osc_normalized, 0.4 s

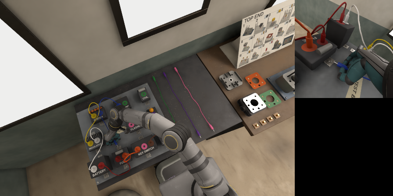R 462 302 9, -37 -3 -93, -7 100 0, 1, tips 15 29 89, 15 49 91, 5 36 60. Base. Camera 282 130 901, 35 -11 -93, -45 -89 -6

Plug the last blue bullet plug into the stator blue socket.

[0.004, 0.001, 0.127, 0.000, 0.000, 0.000, 1.00, 0.005, -0.001, 0.007, -0.002, 0.000, 0.011, 0.000, 0.001, -0.020, 0.000, 0.000, 0.000]
